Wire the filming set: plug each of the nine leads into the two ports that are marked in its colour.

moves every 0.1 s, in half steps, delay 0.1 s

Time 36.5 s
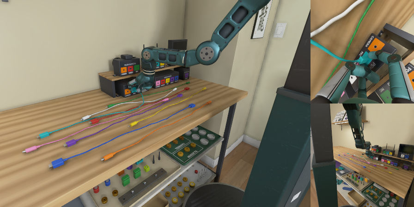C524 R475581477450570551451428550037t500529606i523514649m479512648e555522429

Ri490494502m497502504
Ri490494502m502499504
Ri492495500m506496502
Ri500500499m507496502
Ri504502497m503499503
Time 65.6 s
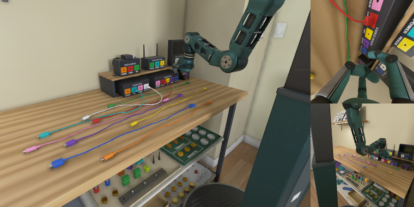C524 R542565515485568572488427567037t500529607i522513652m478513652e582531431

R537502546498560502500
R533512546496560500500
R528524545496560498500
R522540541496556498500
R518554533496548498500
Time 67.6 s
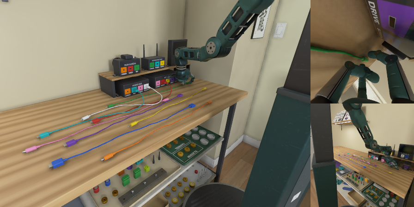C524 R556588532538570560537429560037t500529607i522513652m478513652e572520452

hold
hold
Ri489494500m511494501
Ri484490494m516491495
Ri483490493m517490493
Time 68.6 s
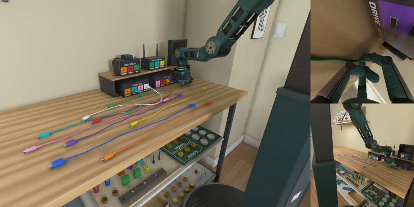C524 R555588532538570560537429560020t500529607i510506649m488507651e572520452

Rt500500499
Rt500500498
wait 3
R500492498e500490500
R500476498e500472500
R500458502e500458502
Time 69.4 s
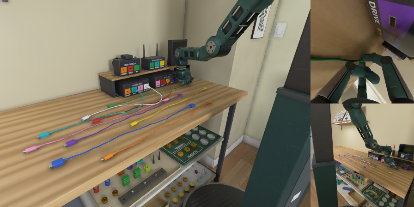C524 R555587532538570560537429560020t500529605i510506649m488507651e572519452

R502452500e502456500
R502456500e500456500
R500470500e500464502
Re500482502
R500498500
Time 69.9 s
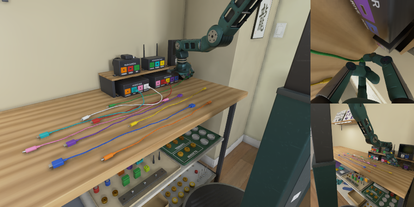C524 R556577532538570560537429560020t500529605i510506649m488507651e572508452

hold
hold
hold
R482476499500486502500
R462452496502470502500
R441440489504454502500
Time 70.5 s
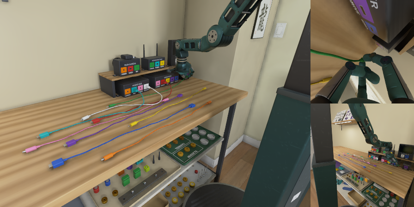C524 R554575532535571561535429561020t500529605i510506649m488507651e572509451

R427436478504444504500
R420436466506436504500
R422442458506434502500
R427448450506434500500
R429452442504434498500
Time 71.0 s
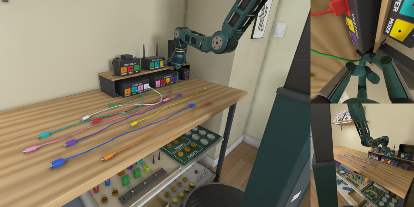C524 R535559525498568573503427568020t500529605i510506649m488507651e574514441

R430462436504434498500
R432470434502434498500
R437488439500438496500
R440502455498446494500
R449514483496464494500
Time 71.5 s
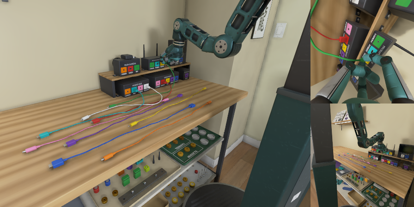C524 R516550508458567561463426556020t500529605i510506649m488507651e575517435

R458518508494482494500
R475516513496494496500
R488508509498498498500
hold
hold
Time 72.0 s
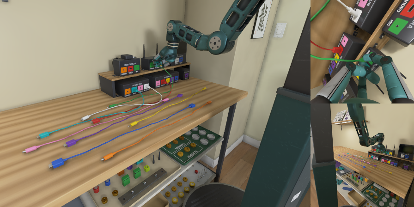C524 R506554507451571551451429551020t500529605i510506649m488507651e569514439

hold
hold
R494500504500504500500
R490500509498506498500
R491500511
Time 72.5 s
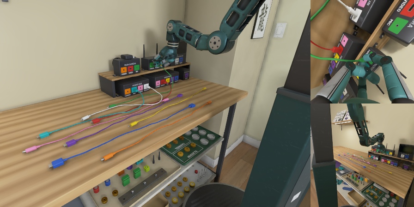C524 R506553507451571551451429551020t500529605i510506649m488507651e569513439

R492500508
R494500506
R494498506
R494500508
R494500508
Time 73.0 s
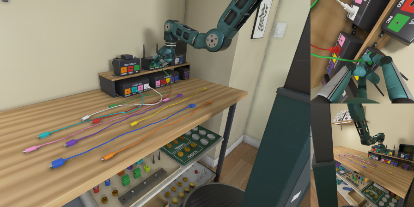C524 R504553510453572551451430553020t500529605i510506649m488507651e567512441

hold
hold
hold
hold
R494500506502502502500
R490500509502504502500
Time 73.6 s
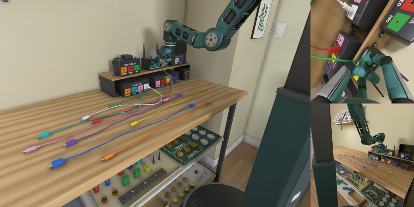C524 R503553510453572551451430553020t500529605i510506649m487507651e566511442

R490500509
R492500508
hold
hold
R498500504
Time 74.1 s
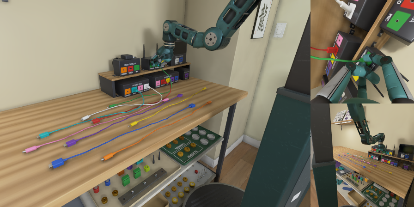C524 R502554511453571552453430553020t500529605i510506649m487507651e565510443

R500498502
R500500500
hold
hold
R496500504
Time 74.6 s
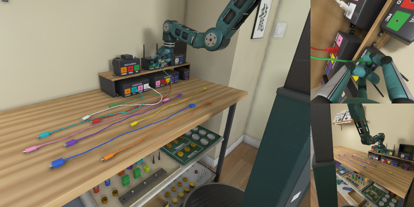C524 R503554511453571552453430553020t500529605i510506649m487507651e566511442

R493500510
R491500513
R489500515
hold
hold
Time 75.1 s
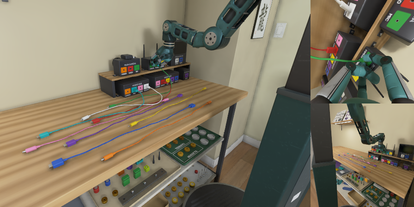C524 R502554511453571552452430553020t500529605i509505649m487507650e565510443

R494500506
R498498502
hold
hold
R496500504
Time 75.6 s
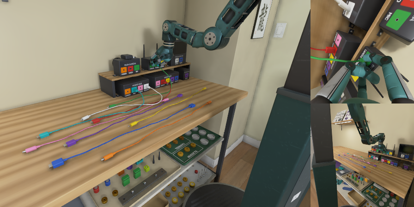C524 R502554512453571552453430553020t500529605i510506649m487507650e565510443

R492500508
R491500511
R489500513
hold
R491500511
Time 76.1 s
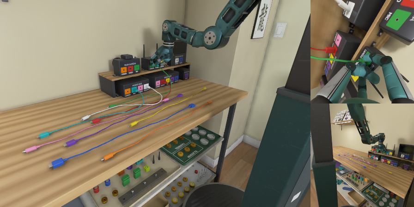C524 R502554512453571552453430553020t500529605i510506649m487507650e564509444

R494500506
R498500504
hold
hold
Rt500500502i498499496m501499497
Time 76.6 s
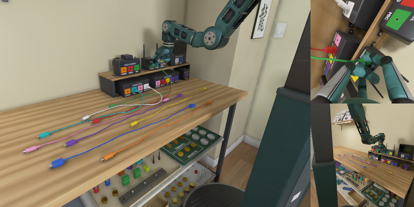C524 R502554512453571552453430553020t500529605i510506649m487507650e565510443

Rt500500501i509505498m491505498
Rt500500499i509505498m491505498
Rt500500499i509505498m490506499
R500500498i509505503m495503503
Rt500500501i504503505m499500504
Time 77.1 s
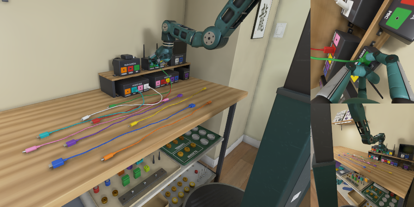C524 R501554513453571552453429553032t500529605i517510646m479512648e564510444

Ri500500504m502499503
Rt500500501i498499503
Rt500500501m502499501
hold
Ri500500501
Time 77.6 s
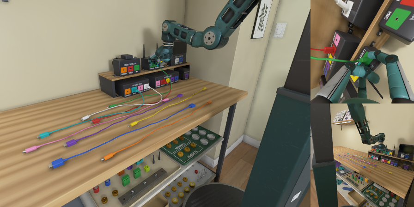C524 R501553512453571552453429553035t500529606i521512652m479512652e564510444

hold
R504498496
R519488479502508504500
R534478460504518506500
R545482445504536506500
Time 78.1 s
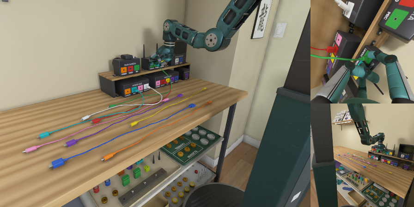C524 R504552510454570555456428554035t500529606i521512652m480512653e566511442

R549494443500552506500
R547510449496562504500
R542520458494564502500
R538530458494564500500
R534536458494566500500
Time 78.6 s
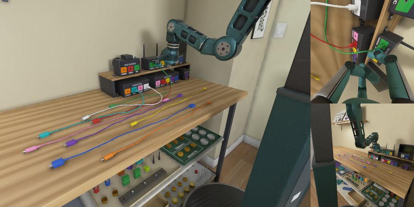C524 R517553497483569570490428569035t500529606i521512652m480512653e573518429

R534540454494566500500
R533542450496566498500
R531548444496566496500
R529554442498564496500
R525560443498560496500
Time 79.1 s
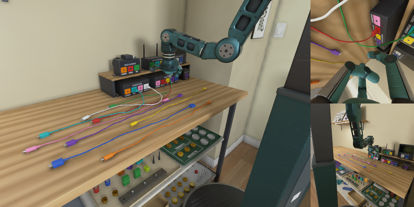C524 R527565483526572564530431565035t500529606i521512652m480512653e573519424

R523566445500554496500
R518560457500538498500
R511550473500520500500
R505532486500510500500
R504516494
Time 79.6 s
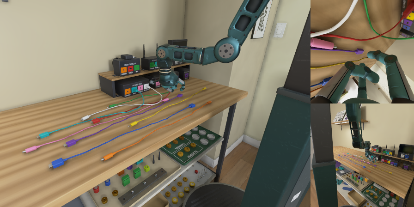C524 R532580472549571551549429551035t500529607i521512652m480512653e571519422

hold
hold
hold
hold
R504512506
R507526510500498500500
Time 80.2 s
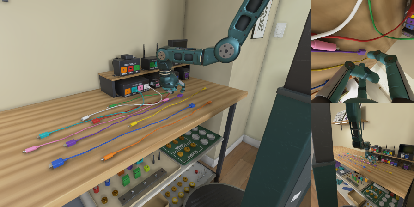C524 R532581472549571551550429550035t500529606i521512652m480512653e571519422

R506530508
R504528504
R502522502
R500514502
hold
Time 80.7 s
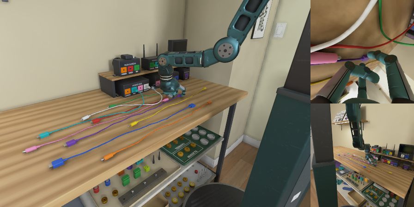C524 R534588473549571551549429551035t500529606i521512652m480512653e571518423

R500502500
hold
hold
Ri487493498m513493498
Ri483490493m517490493
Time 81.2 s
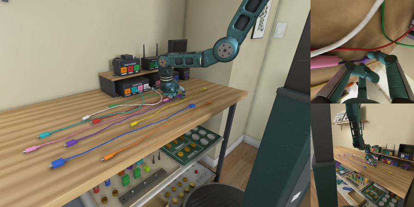C524 R533588473549571551549429551034t500529606i521512652m480512653e570518423

Ri483490493m518490492
Ri481489488m520489488
Ri481489487
Rm519489488
Ri482490488
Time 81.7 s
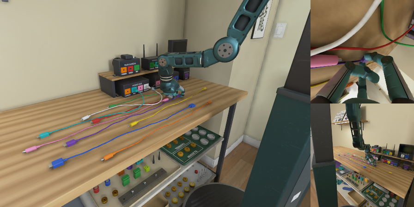C524 R534588473549571551549429551024t500529607i513507651m485508652e570518423

hold
hold
R499474512498494500500i482490489m520488487
R500446528498486500500
R509434558496468502500
R522436581496450502500
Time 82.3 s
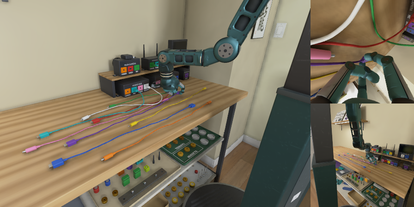C524 R533583476546571553547430554024t500529607i513507651m485508652e572519423

R531452588496440502500
R531470586496436502500
R530486578498434502500
R528494571502434502500
R525500561504432502500
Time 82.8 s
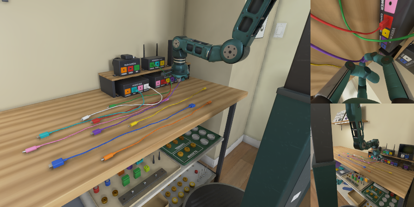C524 R539572498512574566514433573024t500529606i513507651m485508652e580520426

R525506551504432502500
R522512545504434502500
R518520543506436502500
R511530548508440502500
R501538548508448500500
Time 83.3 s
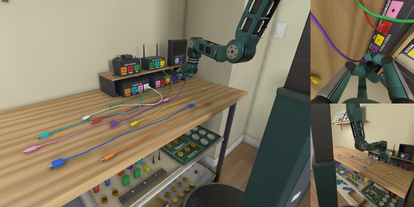C524 R544574512470572563473430566024t500529606i513507651m486508652e586521429

R484532545506466500500
R474520537502482500500
R479508523
R489504511500498498500
hold
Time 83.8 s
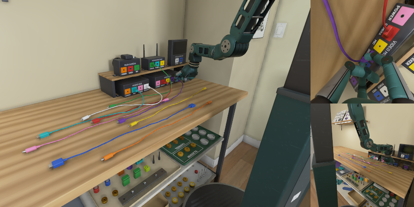C524 R540581523453569555456428554024t500529606i513507651m486508652e584517440

hold
hold
hold
R494500504500502500500
R490500509500504500500
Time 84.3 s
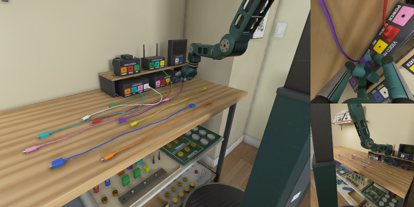C524 R540581523454570555456428554024t500529606i513507651m486508652e583517441

R491498511
R492500508500502500500
R492500508
R492500508
R490498509
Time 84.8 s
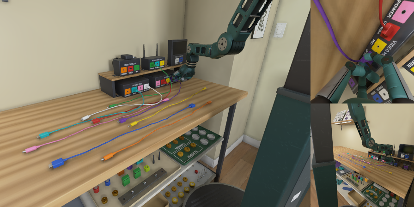C524 R538581525455570556457428555024t500529606i513507651m486508652e582515443

R491498511
hold
R492500508
R492500508
hold
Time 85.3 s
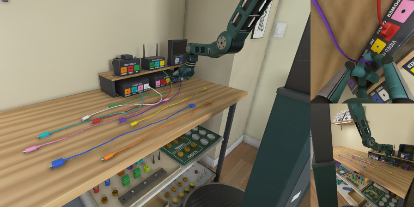C524 R537581526455570556457429555024t500529606i513507651m486508651e581514445

hold
R493494510494498494500
R491490513487494489500
R493492514489490491500
R495498514496488496500
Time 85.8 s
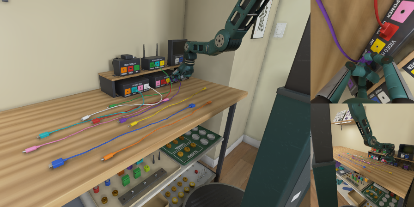C524 R537580526457575550452434558024t500529606i513507651m486508651e579513448

R495510512517492515500
R494518508536498532500
R490512505529510526500
R486500505508520508500
R484490509483514485500
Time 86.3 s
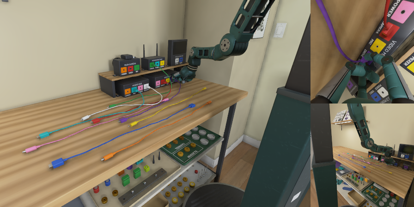C524 R537582526448560561462420547024t500529607i513507650m486508651e583516441

R487482515466504470500
R493484516473490475500
R495494518492482494500
R497508514519484517500
R496514508536494532500
